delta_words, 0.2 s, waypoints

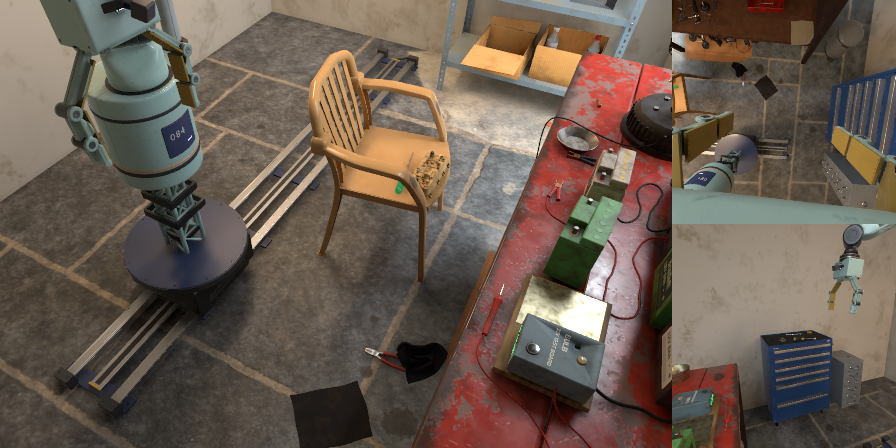R -301 499 672, 8 99 -7, -53 -2 -85, 176. Camera 822, 0 73 68, 100 0 0

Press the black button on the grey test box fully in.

R right 55 down 11 near 20 tipnear 2 cw 1 tipright 4 open 1
